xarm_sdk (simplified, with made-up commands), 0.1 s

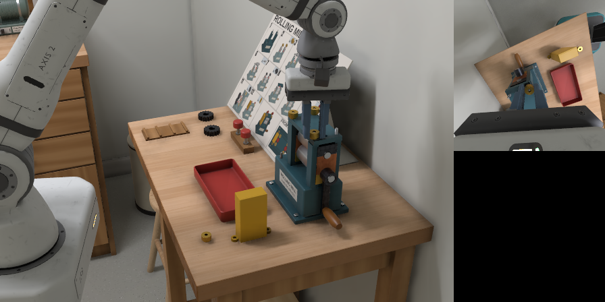R 604 141 1055, 0 0 -100, -100 4 0, 18. Base. Camera 396 -794 1551, 4 87 -49, 100 -6 -3
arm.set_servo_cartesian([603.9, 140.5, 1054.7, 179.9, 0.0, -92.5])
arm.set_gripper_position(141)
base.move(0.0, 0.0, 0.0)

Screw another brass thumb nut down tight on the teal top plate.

arm.set_servo_cartesian([604.1, 140.6, 1054.5, 179.9, 0.0, -93.0])
arm.set_gripper_position(219)
base.move(0.2, 0.0, 0.0)
